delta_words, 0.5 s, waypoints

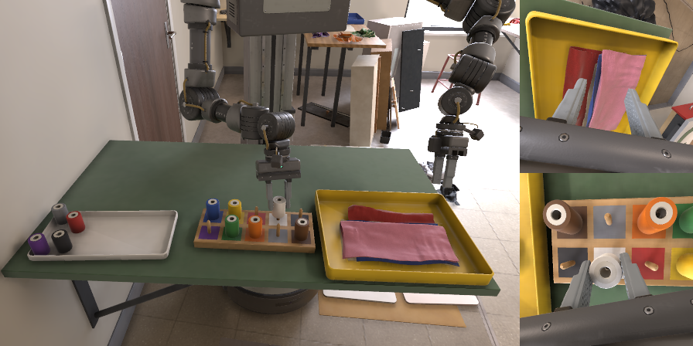R 60 585 727, 6 93 -37, -99 0 -16, 35. L 493 526 759, -8 90 -44, -4 -44 -90, 50. Base. Camera 664, 1 55 83, 100 -1 0

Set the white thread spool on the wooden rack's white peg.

R down 14 close 2 L right 0 B500500500
